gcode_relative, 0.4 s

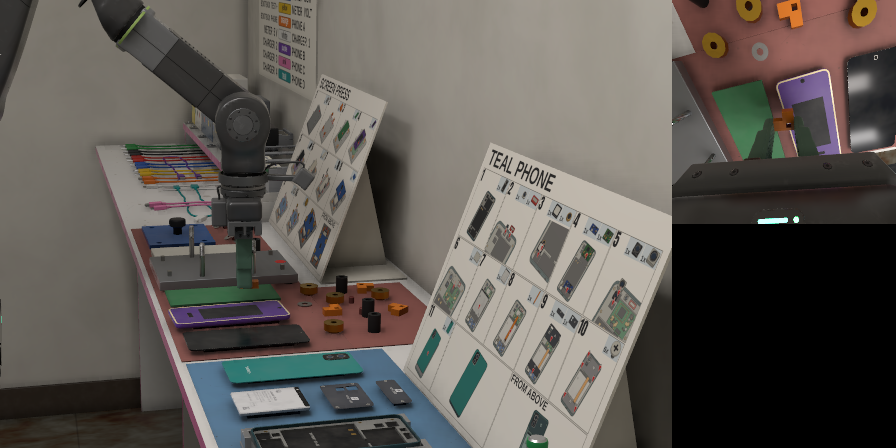R 512 -153 52, 0 -1 -100, -16 -99 1, 25. Base. Camera 206 -1673 498, 27 93 -23, 96 -28 1

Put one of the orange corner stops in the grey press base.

G91 G1 X-54.2 Y79.6 Z-0.5 A0.0 B0.0 C4.8 S0.4
